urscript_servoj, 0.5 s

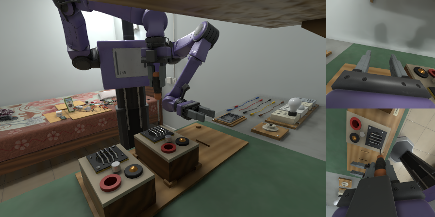R joints 139 2 52 88 -11 -82 122, 463 28 1081, 0 0 -100, -66 -75 0, 30. L joints 111 13 27 122 -113 -132 23, 524 203 948, 94 35 -6, 35 -94 0, 54. Torso joints 760. Camera 1036 -143 1184, -90 30 -32, 32 95 -4
servoj([2.4330, 0.0339, 0.9051, 1.5315, -0.1880, -1.4338, 2.1277]) # right
rq_move(175) # right
servoj([1.9342, 0.2186, 0.4699, 2.1311, -1.9726, -2.3010, 0.4076]) # left
rq_move(109) # left
set_torso([0.760])

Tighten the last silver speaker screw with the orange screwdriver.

servoj([2.2532, 0.1652, 1.1180, 1.5473, -0.3968, -1.5935, 1.3161]) # right
rq_move(254) # right
servoj([1.9348, 0.2192, 0.4703, 2.1323, -1.9713, -2.3028, 0.4086]) # left
